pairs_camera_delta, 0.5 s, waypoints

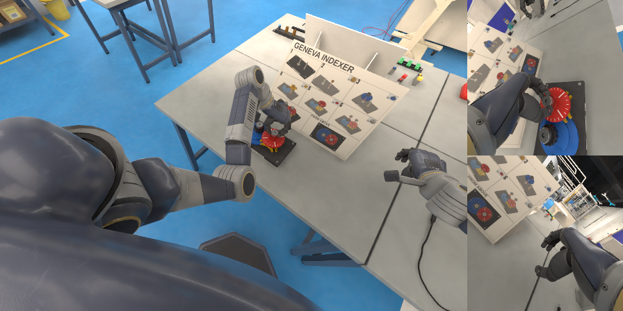R 518 38 583, 23 24 95, 39 -91 13, 43, tips 15 18 124, 24 76 125, 6 76 125, -10 40 66, -22 39 60. L 156 -89 708, 0 50 86, -99 -13 7, 20, tips 14 -29 124, 23 -64 125, 6 -64 125, -10 -43 56, -22 -42 51. Camera 660, 0 -50 -87

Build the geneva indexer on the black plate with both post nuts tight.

R: position x=+0 y=+0 z=+0 grip=-1 thumb thumb_x=+0 thumb_y=+1 thumb_z=+0 index index_x=+0 index_y=-1 index_z=+0 middle middle_x=+0 middle_y=+0 middle_z=+0 ring ring_x=+0 ring_y=+0 ring_z=+0 little little_x=+0 little_y=+0 little_z=+0 | L: position x=+0 y=+0 z=+0 rotation rx=-0.2 ry=+22.4 rz=+38.6 grip=-15 thumb thumb_x=+0 thumb_y=-13 thumb_z=-4 index index_x=+0 index_y=+6 index_z=-2 middle middle_x=+0 middle_y=+5 middle_z=-2 ring ring_x=+0 ring_y=+0 ring_z=+0 little little_x=+0 little_y=+0 little_z=+0
